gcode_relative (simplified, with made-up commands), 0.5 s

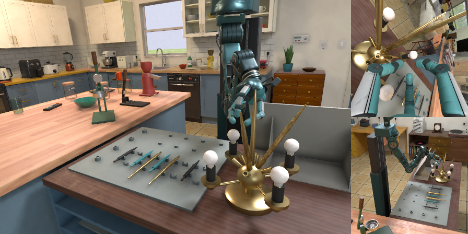R 539 171 248, 82 -10 -56, 18 -89 43, 32, tips 0 -24 152, 21 12 152, -21 12 152. Base. Camera 1201 335 481, -82 -48 -31, -49 87 -6

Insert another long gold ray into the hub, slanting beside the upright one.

G91 G1 X24.1 Y-84.4 Z-65.7 A-2.7 B16.3 C-13.5 S31.6
